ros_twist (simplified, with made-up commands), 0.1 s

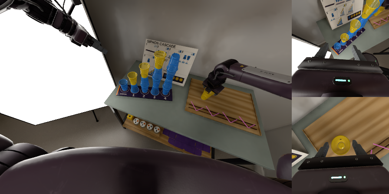R 604 -416 869, 34 -40 -85, -75 -66 0, 78. L 572 266 1168, 43 -45 -78, -75 -66 -3, 77. Base. Camera 127 7 1420, 56 5 -83, 9 -100 0

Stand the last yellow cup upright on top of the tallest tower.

right_twist: {linear: {x: -0.001, y: -0.001, z: -0.049}, angular: {x: 0.00, y: 0.00, z: 0.00}}
right_gripper: {position: 0.078}
left_twist: {linear: {x: 0.000, y: 0.000, z: 0.000}, angular: {x: 0.00, y: 0.00, z: 0.00}}
left_gripper: {position: 0.077}
cmd_vel: {linear: {x: 0.000, y: 0.000}, angular: {z: 0.00}}
